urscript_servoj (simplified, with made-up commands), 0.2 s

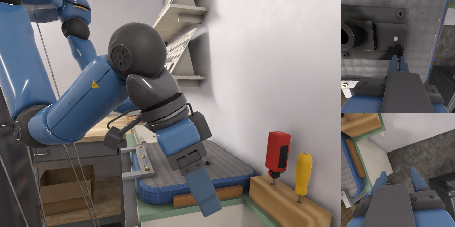R joints 34 21 102 16 -102 -34, 549 -459 200, 42 4 -91, 10 -99 0, 64. L joints -35 26 79 -7 -97 39, 539 -71 105, 18 2 -98, 10 -100 0, 9. Torso joints 804. Base. Camera 491 -733 368, 3 98 -17, 100 -3 1
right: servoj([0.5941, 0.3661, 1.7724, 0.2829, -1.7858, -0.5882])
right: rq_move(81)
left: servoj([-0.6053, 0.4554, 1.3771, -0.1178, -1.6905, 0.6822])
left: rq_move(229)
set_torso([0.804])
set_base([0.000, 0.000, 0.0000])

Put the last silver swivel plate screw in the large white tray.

right: servoj([0.5931, 0.3648, 1.7764, 0.2822, -1.7875, -0.5871])
left: servoj([-0.5710, 0.3662, 1.5621, -0.1211, -1.7465, 0.5942])
left: rq_move(255)
set_base([0.000, 0.000, 0.0002])
